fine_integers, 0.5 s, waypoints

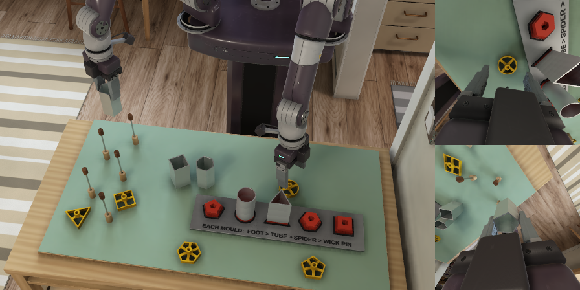R 341 -396 1079, 0 -1 -100, -52 -85 1, 49. L 447 129 940, 6 11 -99, 87 -50 0, 77. Base. Camera 1287 50 2018, -64 -10 -76, -15 99 0
34078,-39641,107921,30150,-8478,110,4939,44686,12924,93982,-26653,-15352,-1643,7712,0,0,0

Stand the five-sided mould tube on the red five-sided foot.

45182,-23771,107188,30721,-6471,75,3953,44684,12997,92109,-26645,-15402,-1647,7712,0,-20,0
